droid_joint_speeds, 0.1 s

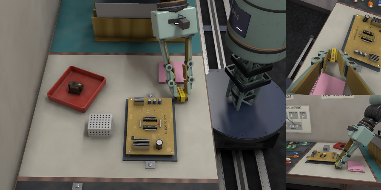R joints -15 37 137 106 31 10, 564 315 44, 9 54 -84, 99 -17 0, 28. Torso joints 155. Base. Camera 993 1016 941, -26 -60 -75, -92 39 0

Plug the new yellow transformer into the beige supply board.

[-0.09, -0.21, 0.04, 0.08, -0.19, 0.30, 0.91, 0.000, 0.000, 0.000, 0.00]
